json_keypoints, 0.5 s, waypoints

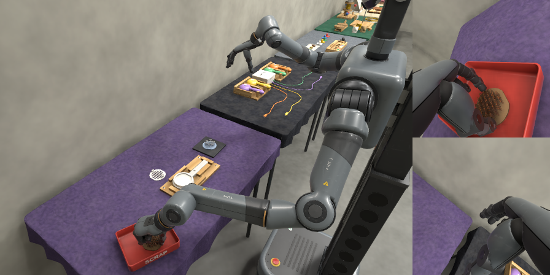R 572 -166 335, 0 0 -100, 100 0 0, 96, tips 17 -13 122, 29 106 123, 6 107 125, -18 107 121. L 478 611 28, 0 0 -100, -92 -39 0, 32, tips 17 -13 124, 26 -78 125, 6 -45 63, -14 -42 56. Camera 55 984 825, 42 -70 -58, -85 -53 2
{"right": {"points": [572.1, -165.9, 454.7, 514.0, -165.9, 334.8, 630.0, -165.9, 334.7], "thumb": [16.8, -12.7, 121.9], "index": [29.1, 105.9, 123.5], "middle": [5.6, 107.0, 124.6], "ring": [-18.0, 106.8, 121.1]}, "left": {"points": [477.2, 611.3, 148.4, 453.7, 600.9, 28.4, 501.4, 621.0, 28.4], "thumb": [16.6, -13.2, 123.5], "index": [26.4, -78.1, 125.0], "middle": [5.6, -44.7, 63.4], "ring": [-13.5, -42.5, 56.3]}}

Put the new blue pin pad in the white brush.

{"right": {"points": [572.1, -166.0, 454.7, 514.0, -166.0, 334.7, 630.0, -166.0, 334.7]}, "left": {"points": [478.4, 604.4, 181.1, 453.5, 593.4, 61.1, 503.9, 614.7, 61.2], "thumb": [16.7, -11.7, 123.5], "index": [26.3, -80.4, 125.0], "middle": [5.6, -44.0, 73.4], "ring": [-13.4, -40.6, 64.5]}}
